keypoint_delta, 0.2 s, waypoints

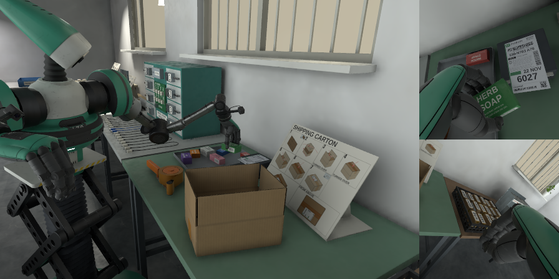R -261 249 464, 42 91 -5, 90 -42 -10, 0, tips 13 43 123, 22 50 125, 3 50 126, -13 51 122, -27 53 109. L 106 440 1239, -10 97 -21, -63 -23 -74, 48, tips 16 -16 124, 21 -79 125, 4 -79 125, -12 -79 122, -27 -76 109. Base. Camera 574, 0 31 95, 100 -1 0

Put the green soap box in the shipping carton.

R500500500t501501499i499498499m500498499r501500499l500500500 L500481446482499524480496482t500484497i500509499m500506499r500503500l500500500 B500500500
